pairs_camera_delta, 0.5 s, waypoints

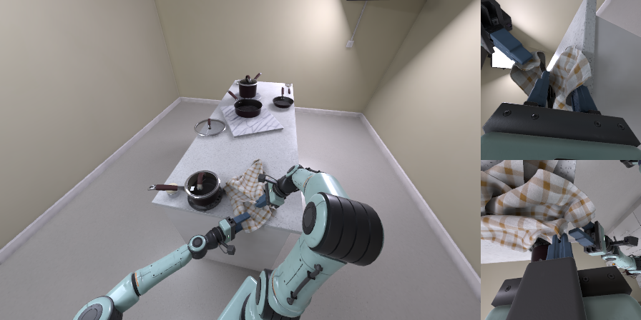R 81 187 685, -53 59 61, -3 71 -70, 3. L 26 263 709, 82 -28 49, -4 84 54, 40. Camera 1623, 0 -72 -69

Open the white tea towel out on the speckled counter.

R: position x=+0 y=+0 z=+0 grip=+3 | L: position x=+0 y=+0 z=+0 rotation rx=+0.0 ry=+0.4 rz=+0.3 grip=-20
